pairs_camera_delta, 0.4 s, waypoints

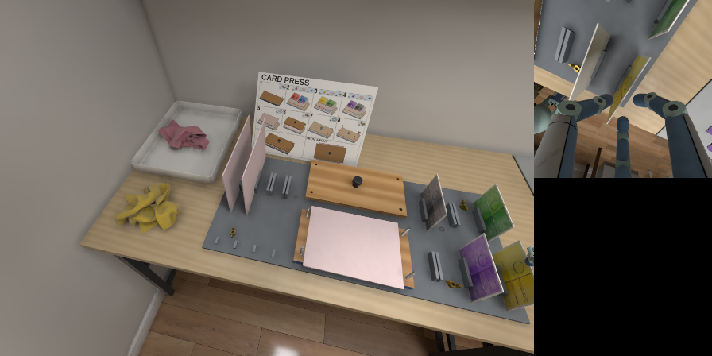R 645 200 575, -1 62 79, 97 19 -14, 35, tips 0 -25 146, 22 13 147, -22 13 147. Base. Camera 738, 0 -61 -79

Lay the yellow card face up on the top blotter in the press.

position x=+2 y=+1 z=-1 rotation rx=-0.1 ry=+0.1 rz=-0.4 grip=-2 thumb thumb_x=+0 thumb_y=+2 thumb_z=+0 index index_x=-2 index_y=-1 index_z=+0 middle middle_x=+2 middle_y=-1 middle_z=+0
